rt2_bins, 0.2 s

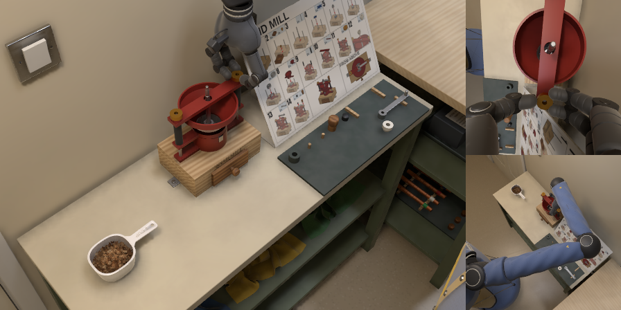R 744 -277 217, 0 0 -100, 98 -22 0, 18, tips 0 -22 159, 15 18 160, -15 20 161. Base. Camera 243 515 1095, 34 -53 -78, -84 -55 0

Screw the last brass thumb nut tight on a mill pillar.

0 128 128 128 128 128 156 215 128 126 128 128 130 128 128 130 128 128 128 128
